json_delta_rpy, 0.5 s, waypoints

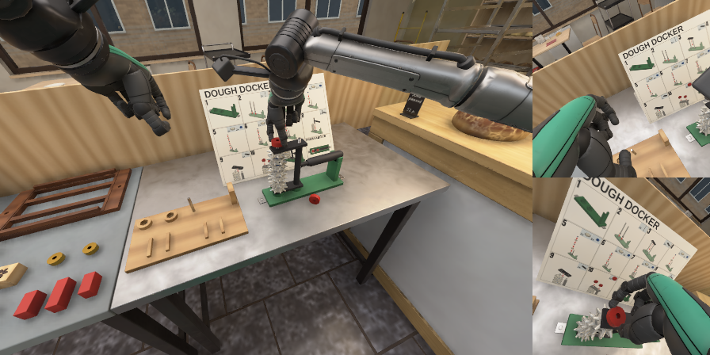R 623 68 194, 0 1 -100, 99 17 0, 3, tips 0 35 124, 31 60 125, 6 45 70, -10 42 61, -22 41 55. L 496 243 281, 13 -23 -96, -87 -50 0, 25, tips 16 -19 106, 16 -75 108, 7 -44 74, -10 -40 66, -21 -40 59. Base. Head 10 24. Camera 213 16 418, 75 16 -64, 17 -98 -5

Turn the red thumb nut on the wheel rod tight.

{"right": {"position": {"x": 0.0, "y": -0.2, "z": 0.1}, "grip": 0.00, "thumb": {"thumb_x": 13.2, "thumb_y": 2.7, "thumb_z": -1.5}, "index": {"index_x": -9.2, "index_y": -4.7, "index_z": -2.7}, "middle": {"middle_x": 0.0, "middle_y": 0.0, "middle_z": 0.1}, "ring": {"ring_x": 0.0, "ring_y": 0.0, "ring_z": 0.1}, "little": {"little_x": 0.4, "little_y": 0.0, "little_z": -0.8}}, "left": {"position": {"x": 0.1, "y": -0.3, "z": -0.1}, "thumb": {"thumb_x": -0.1, "thumb_y": 0.0, "thumb_z": 0.0}, "middle": {"middle_x": 0.0, "middle_y": 0.0, "middle_z": 0.1}, "ring": {"ring_x": 0.0, "ring_y": 0.1, "ring_z": -0.1}, "little": {"little_x": -0.5, "little_y": -0.1, "little_z": -0.7}}, "base": {"forward": 0.0, "left": 0.1, "turn_left": 0.0}, "head": {"pan": -0.1, "tilt": 0.0}}
